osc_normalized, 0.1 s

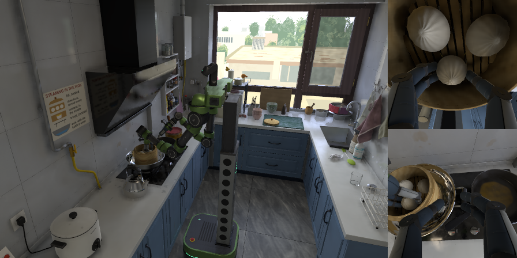R 536 -162 496, 67 0 -74, 1 -100 1, 30, tips 0 -24 146, 12 23 146, -12 23 146. L 575 -4 396, -9 0 -100, -4 -100 0, 50, tips 0 33 145, 12 -35 147, -12 -33 146. Base. Camera -316 1833 1437, 24 -89 -38, -97 -26 0

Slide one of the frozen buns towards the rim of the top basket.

[0.000, 0.000, 0.000, 0.000, 0.000, 0.000, 0.53, 0.000, 0.000, 0.000, 0.000, 0.000, 0.000, 0.000, 0.000, 0.000, -0.009, -0.004, -0.003, 0.000, -0.001, -0.011, 0.45, 0.000, 0.000, 0.000, 0.000, 0.000, 0.000, 0.000, 0.000, 0.000, 0.000, 0.000, 0.000]
